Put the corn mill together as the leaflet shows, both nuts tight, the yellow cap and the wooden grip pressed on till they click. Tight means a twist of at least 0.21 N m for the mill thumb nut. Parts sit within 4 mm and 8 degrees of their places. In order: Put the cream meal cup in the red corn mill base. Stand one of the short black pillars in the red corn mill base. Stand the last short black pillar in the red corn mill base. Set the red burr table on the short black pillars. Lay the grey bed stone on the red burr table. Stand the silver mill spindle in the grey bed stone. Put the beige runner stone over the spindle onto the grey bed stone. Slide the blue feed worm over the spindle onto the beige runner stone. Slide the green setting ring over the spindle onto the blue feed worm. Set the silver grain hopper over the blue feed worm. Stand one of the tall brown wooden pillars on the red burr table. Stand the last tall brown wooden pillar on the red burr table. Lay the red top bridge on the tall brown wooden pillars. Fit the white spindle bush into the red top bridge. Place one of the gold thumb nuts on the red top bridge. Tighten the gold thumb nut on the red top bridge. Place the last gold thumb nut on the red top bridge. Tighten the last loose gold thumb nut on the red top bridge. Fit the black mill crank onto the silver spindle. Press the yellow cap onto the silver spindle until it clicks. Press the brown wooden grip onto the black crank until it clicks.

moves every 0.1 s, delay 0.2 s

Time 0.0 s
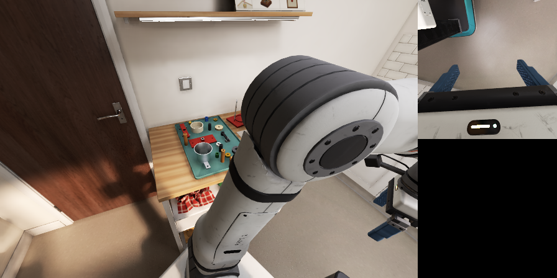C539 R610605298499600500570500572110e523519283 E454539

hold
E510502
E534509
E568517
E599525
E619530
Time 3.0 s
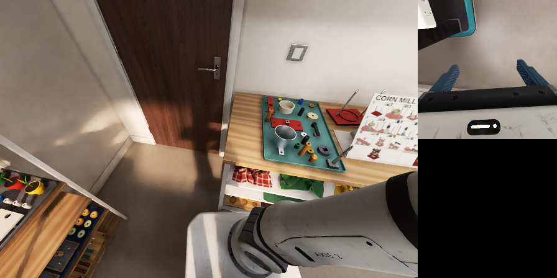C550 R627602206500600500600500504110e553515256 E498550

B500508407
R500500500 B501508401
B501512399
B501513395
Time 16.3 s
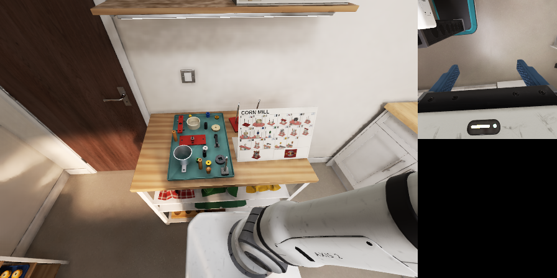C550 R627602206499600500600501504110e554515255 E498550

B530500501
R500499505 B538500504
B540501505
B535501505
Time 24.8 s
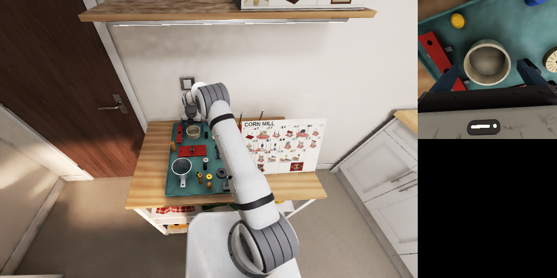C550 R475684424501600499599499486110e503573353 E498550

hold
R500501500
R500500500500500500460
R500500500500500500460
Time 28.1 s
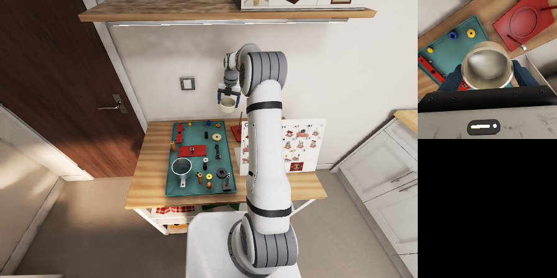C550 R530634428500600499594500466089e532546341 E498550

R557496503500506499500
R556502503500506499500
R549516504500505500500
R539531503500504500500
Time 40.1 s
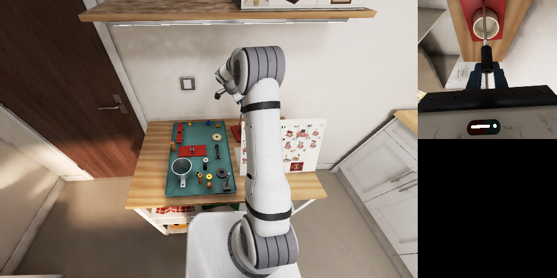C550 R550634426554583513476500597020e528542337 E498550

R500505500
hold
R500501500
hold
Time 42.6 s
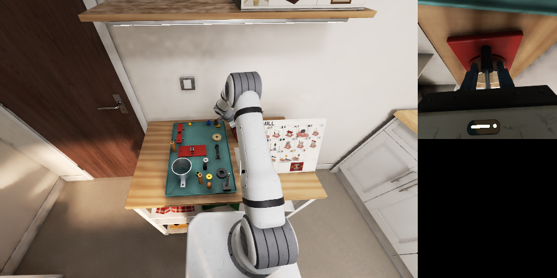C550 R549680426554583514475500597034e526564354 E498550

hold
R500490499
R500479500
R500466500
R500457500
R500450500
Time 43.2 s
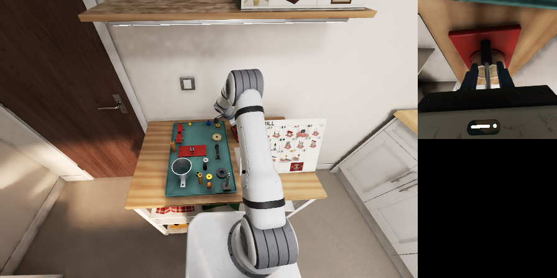C550 R549674426554583514475500597034e526561352 E498550

R500446499
R500444499
R497447499500501500506
R483467493500504500500
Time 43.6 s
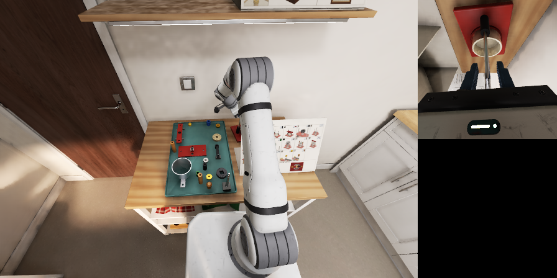C550 R549653425554583514475500597034e527550344 E498550

R468490484500508500500
R458508478499511499500
R455516474499512500500
R456520471500512500500
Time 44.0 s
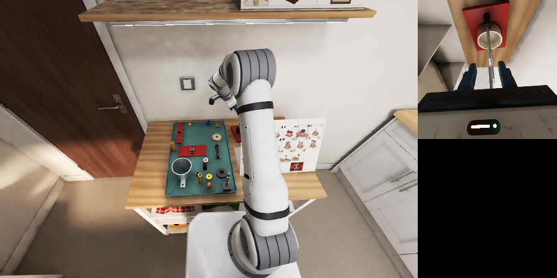C550 R540642421555583510483500599040e524544338 E498550

R458521468500512500500
R460521464500512500500
R463521462500512500500
R467521459500513501500
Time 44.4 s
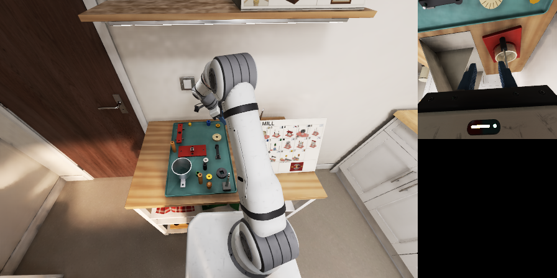C550 R522650408556583500500500600040e514546338 E498550

R469521457499513501500
R472521455499512500500
R475521452499512500500
R479520450500512501500
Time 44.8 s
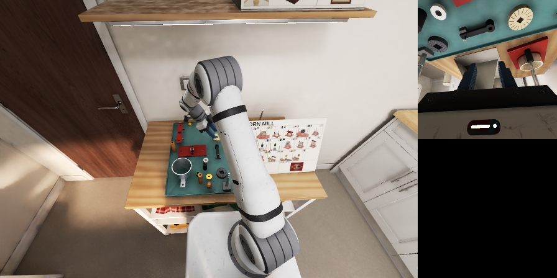C550 R508659391556583490518500598040e505547336 E498550

R482519450500512501500
R486519452500511500500
R489519457499510500500
R493517470499507501500
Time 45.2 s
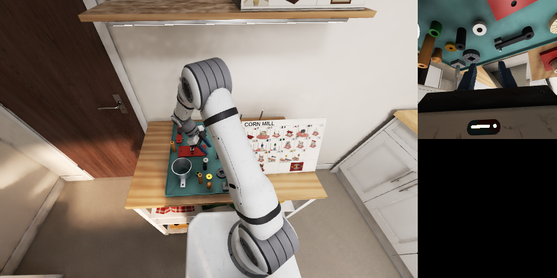C550 R499668370553583481535499594040e499547332 E498550

R496515483500504501500
R498509493
hold
hold
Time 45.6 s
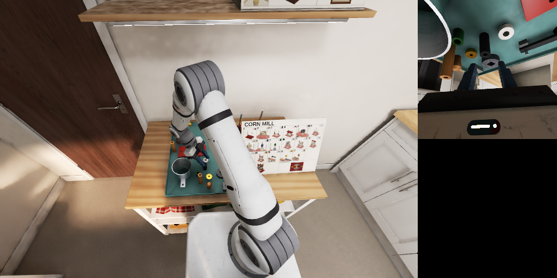C550 R497674359551583476543499590040e495548330 E498550

R501500500
hold
hold
R499505500
R499511500
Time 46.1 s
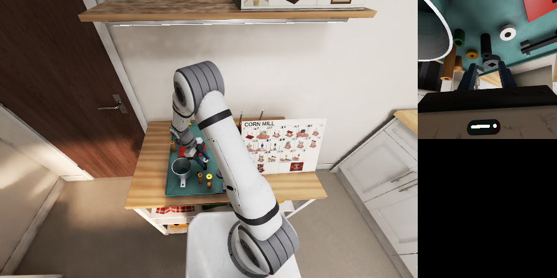C550 R497675359551583476543500590040e495548331 E498550

R499515500
R500516501
R500513500
R500509500
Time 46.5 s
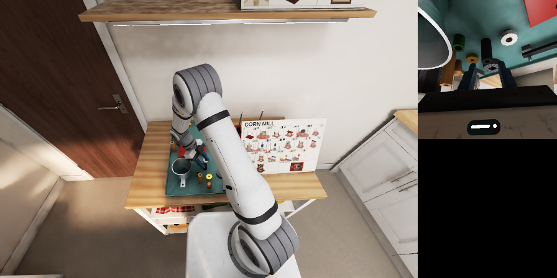C550 R497679359551583476543500590040e493551332 E498550

hold
hold
hold
R500500500500500500460
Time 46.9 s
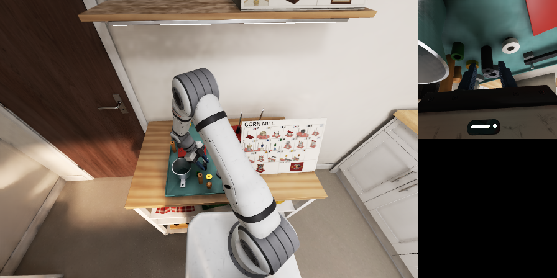C550 R497683359551583476543500590040e492554334 E498550

hold
hold
hold
hold
hold
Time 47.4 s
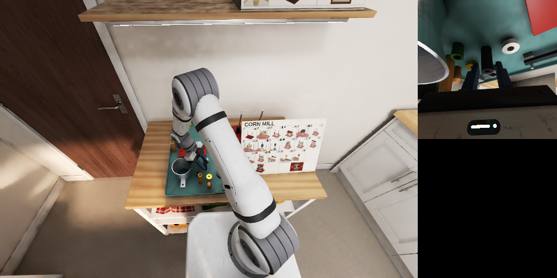C550 R496683359551583476543500590026e492554334 E498550

hold
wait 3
R504488502
R508474506
R515463512500499500500
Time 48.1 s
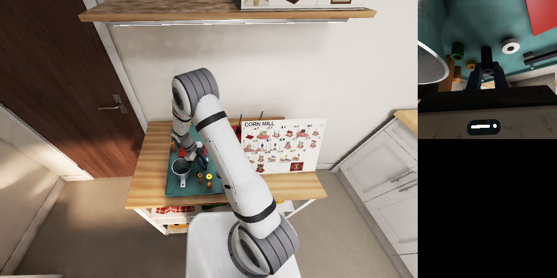C550 R497683359551583476543500590020e492554334 E498550

R522458516
R525456520500499500500
R527455521500499500500
R527454521500498500500
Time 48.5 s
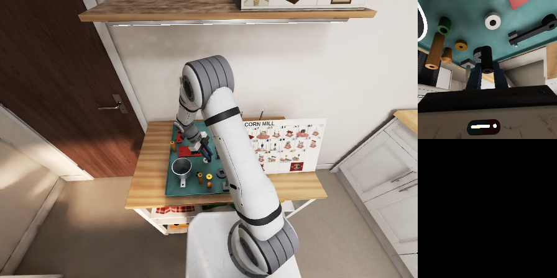C550 R504667364551583477542500591020e500545330 E498550

R527454521
R527455522500498499500
R527455522
R527455522500499499500
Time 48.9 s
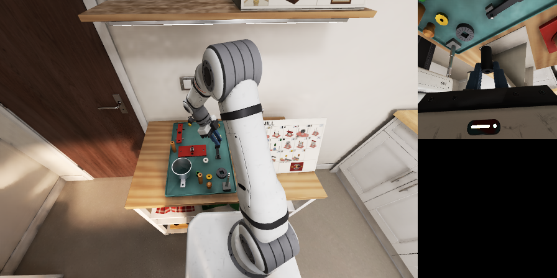C550 R515647374551583478540500592020e511536325 E498550

R527455521500499499500
R527455521500498500500
R528457522500498500500
R533466526500498499500
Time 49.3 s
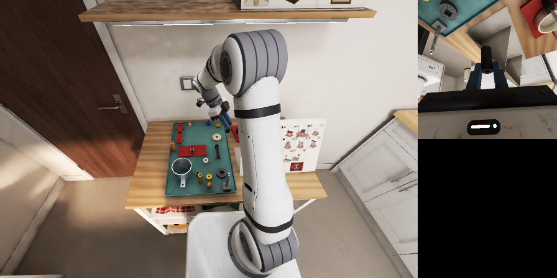C550 R526629383552583478538500592020e519531321 E498550

R538477530500498499500
R542492534500498499500
R543504535500498499500
R543512535500497500500
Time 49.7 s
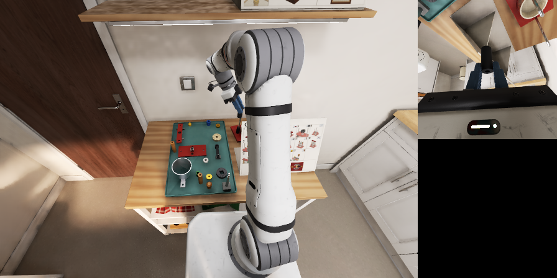C550 R541616394552583480536500593020e525530321 E498550

R543514535
R544515534501497500500
R543515535501497499500
R543515535501497499500
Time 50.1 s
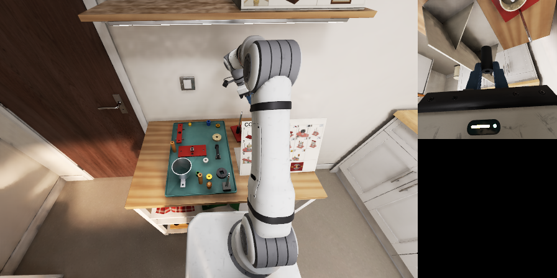C550 R559620409552583481533501594020e532537332 E498550

R542515535
R540515532501498500500
R536515529500497500500
R525515521
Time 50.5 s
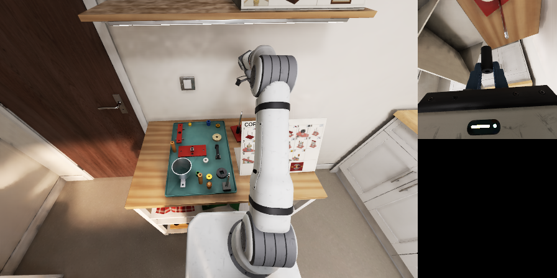C550 R577626424553583483530501595020e540549344 E498550

R515515513
R506509505501499499500
R501503501
hold
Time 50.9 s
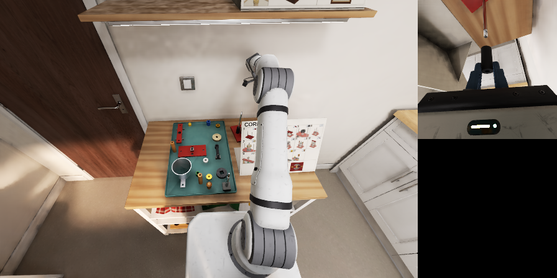C550 R587632431553583484528501596020e546560351 E498550

hold
R492501502
R485501503
R486502503
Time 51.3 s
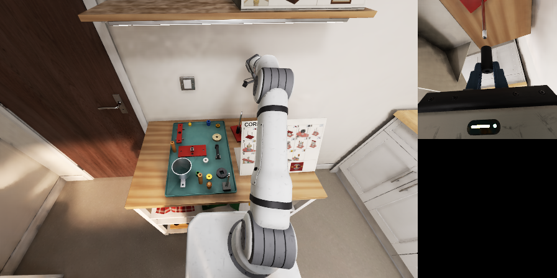C550 R587633432554583484527500596020e546560351 E498550

R493503501
R499503500
R500503500
R499503500
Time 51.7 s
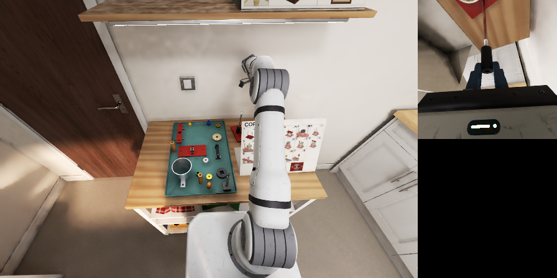C550 R582634433554583484527500596020e543561352 E498550

R500504500
R500505499
R500506499
R500504500
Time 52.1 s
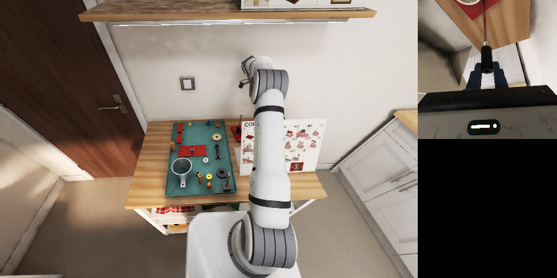C550 R582635433554583484527500596020e543561353 E498550

hold
hold
hold
hold
R500511500
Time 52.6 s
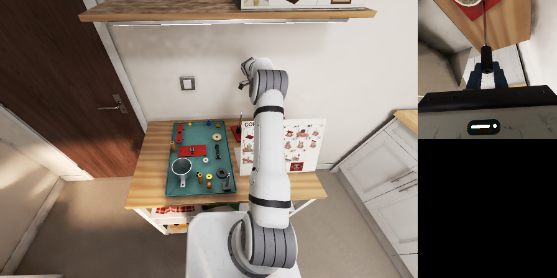C550 R582637433554583484527500596020e543562353 E498550

R500524500
R500532500
R500533500
R500533499
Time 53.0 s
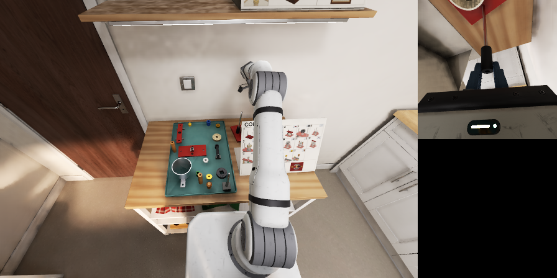C550 R582643433554583484527500596020e543564354 E498550

R500533499
R500533500
R500533500
R500533500
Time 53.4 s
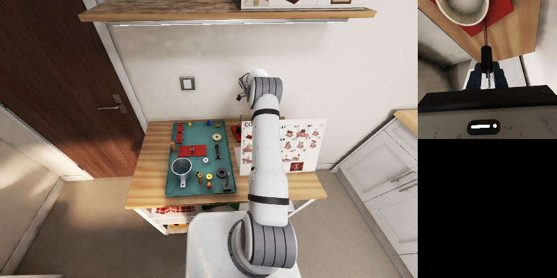C550 R582657433554583484527500596020e544570357 E498550

R500533499
R500532500
R500529500
R500521500
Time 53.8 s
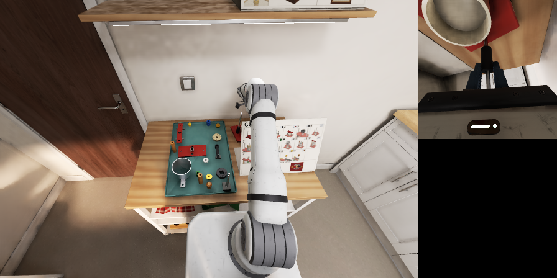C550 R582672433554583484527500596020e544577360 E498550

R500513500500500500514
R500505499
R500502499
hold
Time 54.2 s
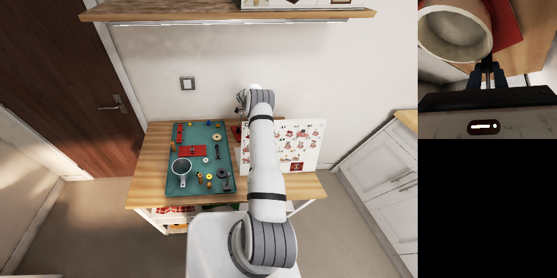C550 R582680433554583484528501596020e544583362 E498550

hold
hold
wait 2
R500489500
R500477500
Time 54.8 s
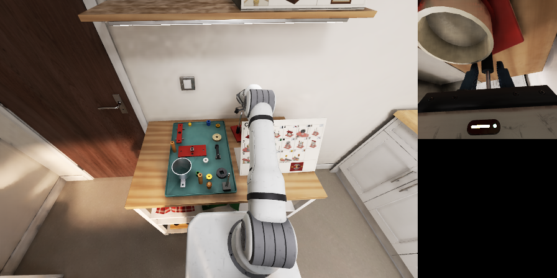C550 R582680433554583484527500596034e544583363 E498550

R500464500
R500456499
R500448500
R500444500
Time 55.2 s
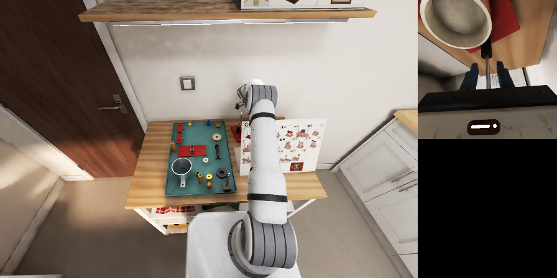C550 R582669433554583484527500596034e544578361 E498550

R499442499
R496445498500500501540
R478463491501498504540
R460483484502496506540
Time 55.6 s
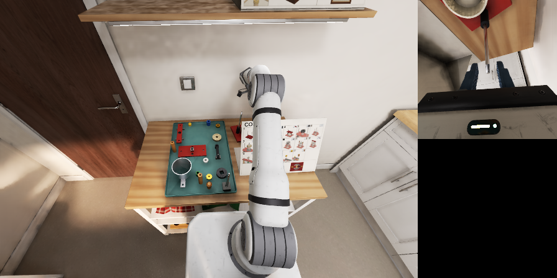C550 R582646432554583484527500596034e543566355 E498550

R448495479502495507540
R445499478502495508540
R445501478501496509540
R446502478501496509532
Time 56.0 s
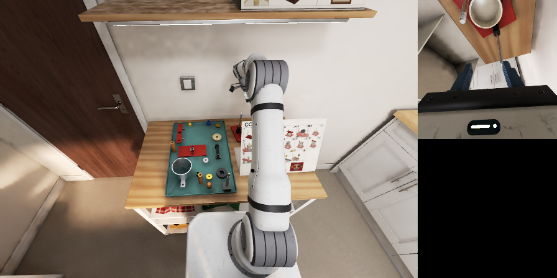C550 R565639426547588490521500598061e538553347 E498550

R446508478501495509500
R448514479501495509500
R450521480501495509500
R451526481501496509500
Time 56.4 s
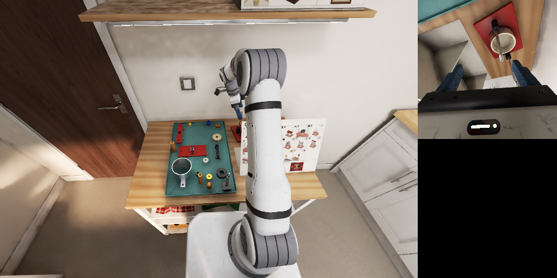C550 R542641417537593495515500599097e530543339 E498550

R451529480500496508500
R452529481500496508500
R452529481500495508500
R453528480501495508500
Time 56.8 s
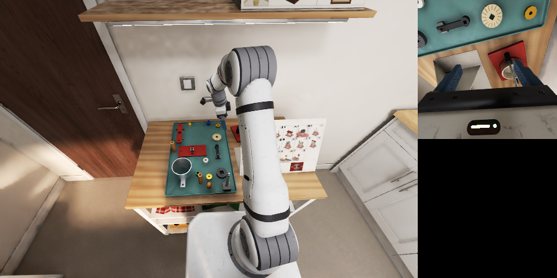C550 R521652408526597498508500600098e523541336 E498550

R452528480501496508500
R452528480500496509500
R452528481499496509500
R453528481500496508500
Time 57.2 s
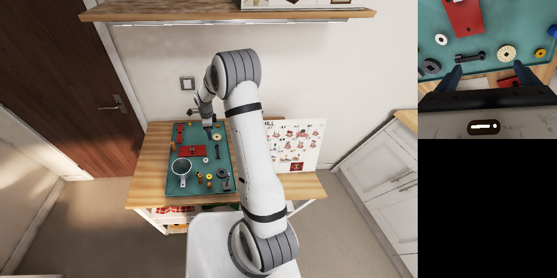C550 R501664400515599500502500600098e515543335 E498550

R456528482500496507500
R461526483500496507500
R472523488500497505500
R484518493500498503500
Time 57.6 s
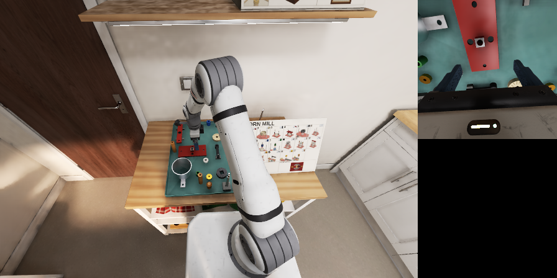C550 R482676392504600500496500600098e506547336 E498550

R493510497
hold
R500500500500500501500
hold
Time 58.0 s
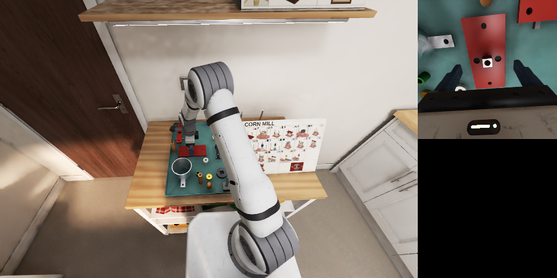C550 R475683389501600500493500600098e501551337 E498550

hold
R500506500
R500512500
R501517500
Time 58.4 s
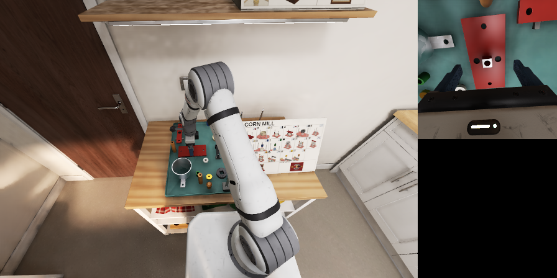C550 R475683389500600500493500600098e501551337 E498550

R501518500
R500516500
R499511500
R500505500
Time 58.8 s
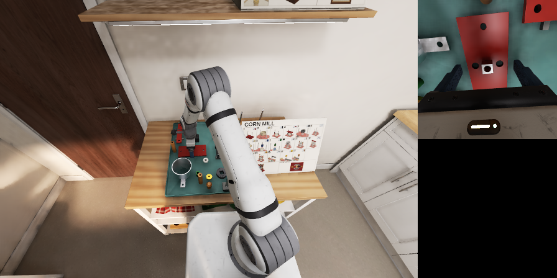C550 R476690389500600500493500600098e500555340 E498550

hold
hold
R500500500500500500460
R500500500500500500460
R500500500500500500460
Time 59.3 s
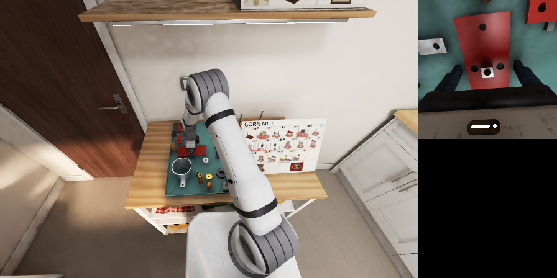C550 R476692389500600500493500600098e499557342 E498550

R500499500500500500460
R500499500500500500460
R500499500500500500490
R500499500500500500490
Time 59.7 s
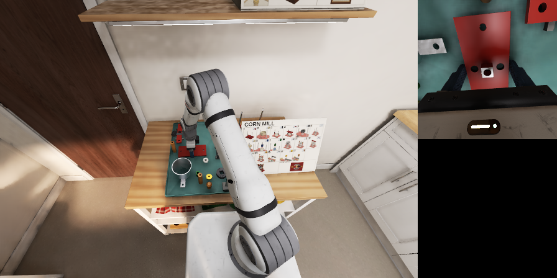C550 R476692389500600500493500600080e499557342 E498550

R500499500500500500490
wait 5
R500490500
R500478500
R500462500
R501451499
R506446501
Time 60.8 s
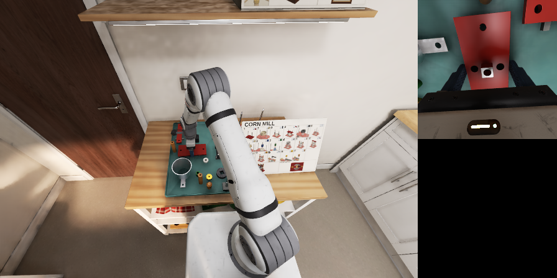C550 R476688389500600500493500600080e500555340 E498550

R515448503500499500500
R529456508500498500500
R540464511500498500500
R547470513499498500500
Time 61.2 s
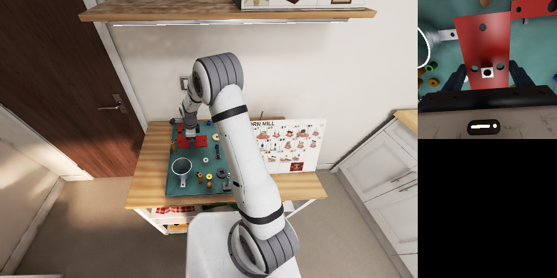C550 R478668390500600500493500600080e506543331 E498550

R549472514500497500500
R549473514500497500500
R549473514500497499500
R551476514500498499500
